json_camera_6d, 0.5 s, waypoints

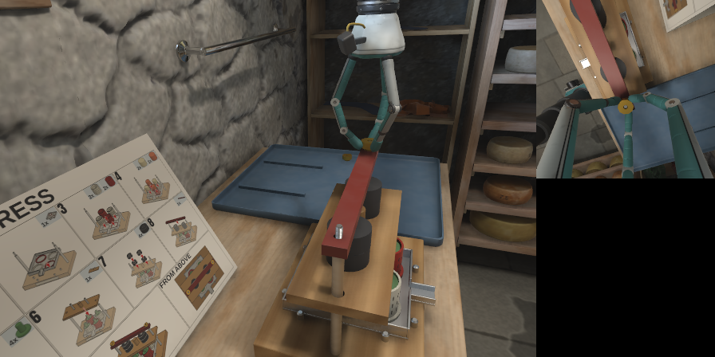R 174 -61 612, 6 90 43, -29 -40 87, 21, tips 0 -16 197, 15 4 198, -12 14 198. Base. Camera 453, -6 -90 -43
{"arm": {"position": [0.174, -0.061, 0.612], "rotation": [-0.956, 0.179, -0.234, -0.287, -0.397, 0.872], "gripper": 0.021, "thumb": [0.000, -0.016, 0.197], "index": [0.015, 0.004, 0.198], "middle": [-0.012, 0.014, 0.198]}, "base": [0.000, 0.000, 0.000]}

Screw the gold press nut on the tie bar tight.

{"arm": {"position": [0.175, -0.063, 0.612], "rotation": [-0.973, 0.154, -0.174, -0.223, -0.414, 0.882], "gripper": 0.008, "thumb": [0.000, -0.014, 0.197], "index": [0.011, 0.004, 0.197], "middle": [-0.010, 0.009, 0.197]}, "base": [0.000, 0.000, 0.000]}
